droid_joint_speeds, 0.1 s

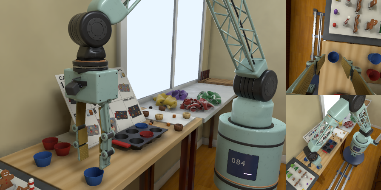R joints 23 36 99 0 46 -21, 744 -307 84, -1 0 -100, -3 -100 0, 70. Torso joints 13. Base. Camera 1216 133 397, -84 -50 -21, -52 85 2

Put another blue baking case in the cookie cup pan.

[0.00, 0.00, 0.00, 0.00, 0.00, 0.00, 0.60, 0.000, 0.000, 0.000, 0.00]
